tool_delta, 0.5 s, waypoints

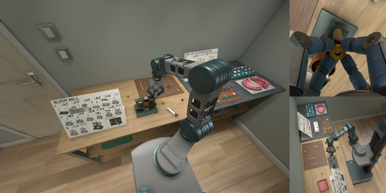R 79 563 494, 0 100 0, -2 0 -100, 22, tips 0 -21 156, 20 0 157, 0 21 157, -21 0 157. Base. Head -15 50. Camera 1562, 0 76 64, 100 0 0

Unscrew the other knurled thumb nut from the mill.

R500500499500500521508t500495500i505500500m500505500r495500500 B500500500
